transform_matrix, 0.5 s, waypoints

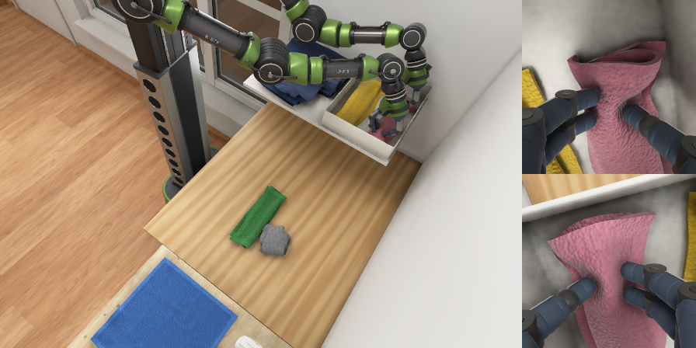R 743 80 370, 0 -1 -100, -97 25 0, 22, tips 0 -21 145, 12 18 146, -12 19 146. L 758 247 373, 0 0 -100, 89 -46 0, 20, tips 0 20 146, 12 -16 147, -12 -18 147. Base. Camera 704 -767 1241, -22 47 -85, 87 50 5
right matrix: -0.245 -0.970 0.003 0.743 -0.969 0.245 -0.010 0.080 0.009 -0.005 -1.000 0.370; gripper: 0.022; thumb: 0.000 -0.021 0.145; index: 0.012 0.018 0.146; middle: -0.012 0.019 0.146
left matrix: 0.460 0.888 0.003 0.758 0.888 -0.460 0.001 0.247 0.002 0.002 -1.000 0.373; gripper: 0.020; thumb: 0.000 0.020 0.146; index: 0.012 -0.016 0.147; middle: -0.012 -0.018 0.147
base: 0.000 0.000 0.000

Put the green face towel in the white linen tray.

right matrix: -0.245 -0.970 0.002 0.734 -0.970 0.245 -0.009 0.080 0.009 -0.004 -1.000 0.372; gripper: 0.046; thumb: 0.000 -0.032 0.145; index: 0.012 0.031 0.146; middle: -0.012 0.031 0.147
left matrix: 0.459 0.888 0.001 0.750 0.888 -0.459 0.001 0.248 0.001 0.001 -1.000 0.374; gripper: 0.045; thumb: 0.000 0.032 0.146; index: 0.012 -0.032 0.147; middle: -0.012 -0.031 0.147
